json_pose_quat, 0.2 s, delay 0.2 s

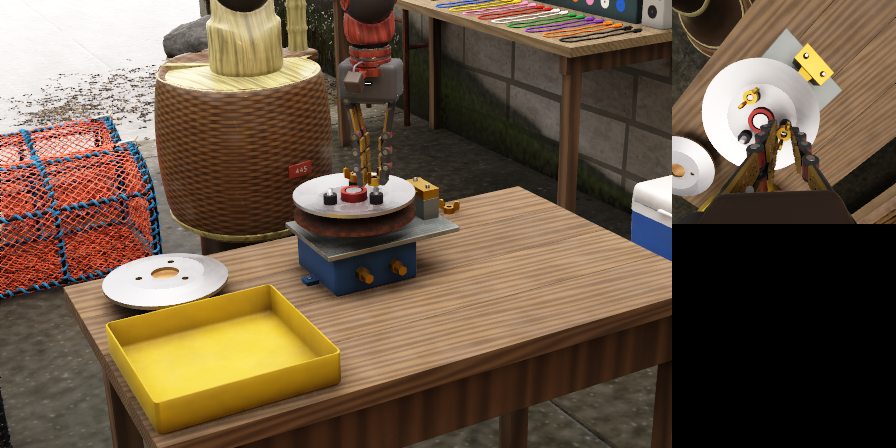R 685 -224 186, 0 0 -100, 85 53 0, 18. Base. Camera 1846 -1271 727, -71 59 -37, 65 76 -4
{"arm": {"position": [0.685, -0.224, 0.186], "rotation": [0.001, 0.484, 0.875, 0.000], "gripper": 0.018}, "base": [0.000, 0.000, 0.000]}

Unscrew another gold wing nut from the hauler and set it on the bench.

{"arm": {"position": [0.685, -0.221, 0.197], "rotation": [0.001, 0.488, 0.873, 0.000], "gripper": 0.000}}
